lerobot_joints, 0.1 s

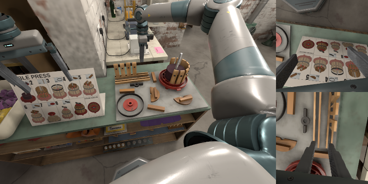R joints 110 40 -116 77 -73 81 -36, 703 -344 200, -1 0 -100, 93 -37 -1, 33. L joints 112 35 -88 111 -68 97 -103, 520 143 334, 0 0 -100, 0 100 0, 128. Torso joints 668. Base. Camera 126 -35 609, 58 -28 -76, -44 -90 0
{"right_j1.pos": 109.5, "right_j2.pos": 40.4, "right_j3.pos": -116.0, "right_j4.pos": 77.4, "right_j5.pos": -72.5, "right_j6.pos": 81.3, "right_j7.pos": -35.9, "right_grip.pos": 26, "left_j1.pos": 112.0, "left_j2.pos": 35.4, "left_j3.pos": -88.1, "left_j4.pos": 110.9, "left_j5.pos": -68.1, "left_j6.pos": 97.1, "left_j7.pos": -102.8, "left_grip.pos": 100, "t1.pos": 667.9, "forward.pos": 0.0, "left.pos": 0.0, "turn_left.pos": 0.0}

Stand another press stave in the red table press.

{"right_j1.pos": 106.1, "right_j2.pos": 34.4, "right_j3.pos": -114.2, "right_j4.pos": 69.2, "right_j5.pos": -72.2, "right_j6.pos": 80.8, "right_j7.pos": -42.1, "right_grip.pos": 26, "left_j1.pos": 112.0, "left_j2.pos": 35.4, "left_j3.pos": -88.0, "left_j4.pos": 111.0, "left_j5.pos": -68.1, "left_j6.pos": 97.1, "left_j7.pos": -102.8, "left_grip.pos": 100, "t1.pos": 667.9, "forward.pos": -0.1, "left.pos": -0.2, "turn_left.pos": 0.0}
